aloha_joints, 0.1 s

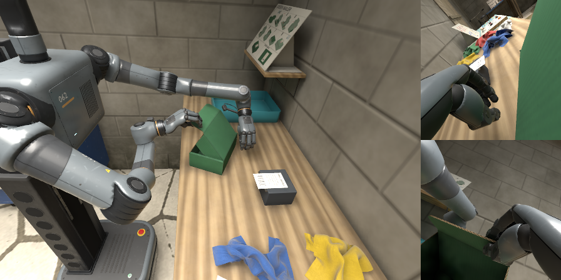R joints 55 21 -94 104 -49 -87 115, 475 160 209, 82 34 -46, 49 -1 87, 0, tips 17 41 123, 24 55 124, 6 55 124, -13 53 121. L joints 56 35 -34 49 100 -75 -73, 686 181 79, 2 -19 -98, -17 97 -19, 10, tips 17 -34 123, 25 -60 125, 6 -60 125, -14 -61 121. Torso joints 681. Base. Camera 497 -575 662, 4 80 -59, 100 -1 5
[0.972, 0.609, -0.593, 0.852, 1.740, -1.314, -1.274, 0.11, 0.017, -0.034, 0.123, 0.025, -0.060, 0.125, 0.006, -0.060, 0.125, -0.014, -0.061, 0.121, 0.955, 0.360, -1.638, 1.814, -0.849, -1.526, 2.001, 0.00, 0.017, 0.041, 0.123, 0.024, 0.055, 0.124, 0.006, 0.055, 0.124, -0.013, 0.053, 0.121, 0.681, 0.000, 0.000, 0.000]

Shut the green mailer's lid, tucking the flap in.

[0.959, 0.619, -0.593, 0.882, 1.731, -1.279, -1.228, 0.11, 0.017, -0.033, 0.123, 0.025, -0.061, 0.125, 0.006, -0.061, 0.124, -0.014, -0.061, 0.121, 0.977, 0.513, -1.655, 1.903, -0.875, -1.405, 2.079, 0.00, 0.021, 0.066, 0.111, 0.023, 0.039, 0.117, 0.006, 0.047, 0.121, -0.013, 0.049, 0.119, 0.680, 0.000, 0.000, 0.000]
